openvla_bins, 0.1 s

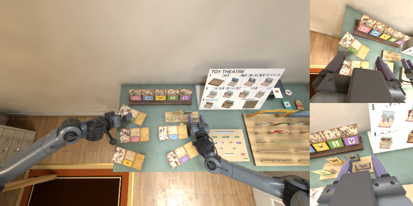R 250 90 831, -1 -64 77, 100 0 0, 60. L -179 71 725, 27 -17 95, 95 -11 -29, 94. Base. Head 0 69. Camera 890, 0 -36 -93

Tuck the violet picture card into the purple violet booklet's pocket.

128 128 128 128 128 128 127 128 128 128 128 128 128 255 128 128 128 128 128
